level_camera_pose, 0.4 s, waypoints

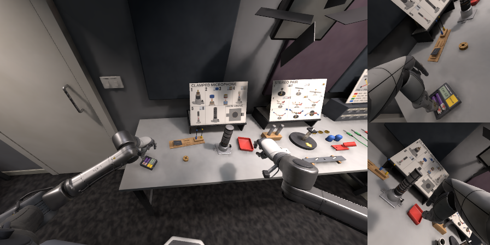R 380 525 388, 14 88 46, -14 -45 88, 7, tips 16 34 135, 17 66 135, 6 47 81, -11 44 72. L -205 625 439, -2 100 -3, -48 -3 -88, 54, tips 11 -2 134, 16 -98 136, 7 -48 80, -11 -44 71. Base. Camera 707, 0 66 76, 100 0 0
R595631347514588546486455588007t500500500i500500500m500500500r500500500 L449656360498600497452497412054t500500500i500500500m500500500r500500500 B500500500

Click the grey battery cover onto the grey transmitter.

Ri500501500r500500499 L463656373493600493430490429033t504484489i500514489m500500499r500500499
